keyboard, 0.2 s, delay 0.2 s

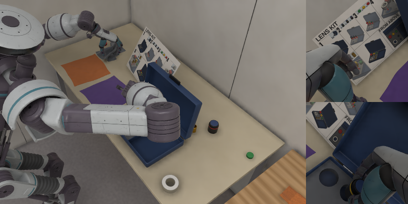R -18 1181 1100, 0 100 0, 67 0 74, 36, tips 21 28 153, 30 84 155, 5 84 155. L -239 1080 1466, 0 100 1, -97 0 -26, 61, tips 22 -18 153, 30 -99 155, 6 -98 154. Base. Camera 1263, 1 72 70, 100 -2 0

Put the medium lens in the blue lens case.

R> a1 f4 w2 x15
